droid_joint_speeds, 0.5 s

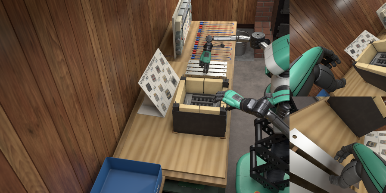R joints 99 70 -93 73 128 -81 -94, 515 -397 67, 13 -1 -99, -1 100 -1, 42, tips 15 18 125, 24 75 125, 6 75 125, -10 40 66, -21 40 59. L joints 102 111 -49 114 137 -63 -20, 360 361 407, 47 -33 -82, -68 46 -57, 42, tips 15 -18 125, 22 -75 126, 4 -75 125, -13 -76 122, -28 -77 109. Torso joints 234. Base. Camera 347 1456 1360, 27 -73 -63, -96 -26 -11

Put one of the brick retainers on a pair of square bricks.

[-0.07, -0.01, 0.00, -0.02, 0.01, 0.05, -0.05, 0.56, 0.000, 0.000, 0.000, 0.000, 0.002, 0.001, 0.000, 0.000, 0.000, 0.000, 0.000, 0.000, 0.000, 0.000, 0.000, -0.01, -0.01, 0.01, 0.00, -0.01, 0.00, 0.01, 0.56, 0.000, 0.000, 0.000, 0.000, 0.000, 0.000, 0.000, 0.000, 0.000, 0.000, 0.000, 0.000, 0.000, 0.000, 0.000, 0.000, 0.000, 0.000, 0.000]
